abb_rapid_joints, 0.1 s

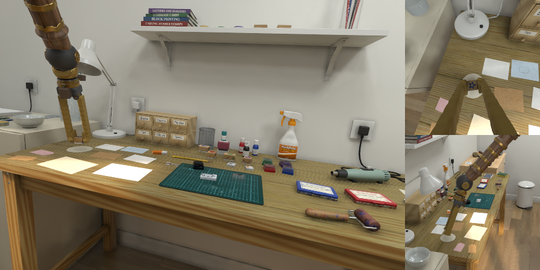R joints -24 36 100 -2 24 4, 913 389 56, 32 12 -94, 36 -93 0, 30. Camera 191 -308 282, 95 24 -20, 26 -96 8
MoveAbsJ [-23.8,36.2,100.4,-2.1,23.5,4.3], vmax, fine, tool0;
g_MoveTo 30.4;

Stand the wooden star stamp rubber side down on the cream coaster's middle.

MoveAbsJ [-23.8,37.2,100.8,-2.3,22.0,4.4], vmax, fine, tool0;
g_MoveTo 21.6;
